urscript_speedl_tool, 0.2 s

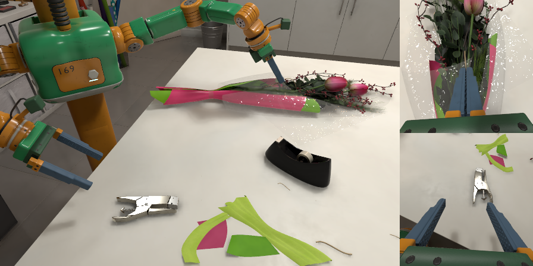R -242 423 419, 76 65 1, 4 -3 -100, 79. L 245 414 796, 54 84 2, 5 -1 -100, 1. Camera 505, -1 62 78, 100 2 0

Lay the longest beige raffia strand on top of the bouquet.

speedl(in_tool([0.000, 0.000, 0.000, 0.00, 0.00, 0.00]), a=5) # right
rq_move(4) # right
speedl(in_tool([-0.009, -0.002, 0.017, 0.00, 0.00, 0.00]), a=5) # left
rq_move(245) # left
